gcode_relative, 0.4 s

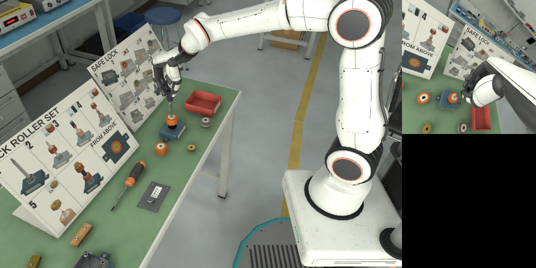R 574 -359 1017, 0 0 -100, 76 -64 0, 11, tips 21 49 176, 34 81 178, 8 83 178, -14 61 80, -31 59 72. Camera 463 539 1654, 0 -73 -69, -100 0 0

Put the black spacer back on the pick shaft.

G91 G1 X0.1 Y-0.2 Z-20.3 A0.0 B0.0 C0.0 S0.0
